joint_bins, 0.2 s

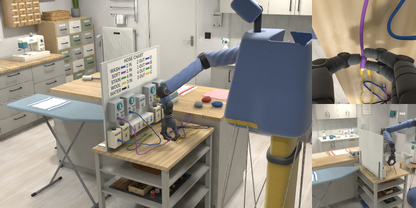R joints 74 30 -104 102 -79 -20 173, 652 -150 52, -1 -13 -99, 98 -17 1, 4, tips 0 -16 158, 15 7 160, -15 14 160. Torso joints 893. Base. Camera -515 1993 1134, 49 -81 -32, -86 -51 -2

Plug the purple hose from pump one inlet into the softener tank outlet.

149 121 105 142 139 135 110 0 128 129 127 128 127 127 128 128 128 128 128 128 128
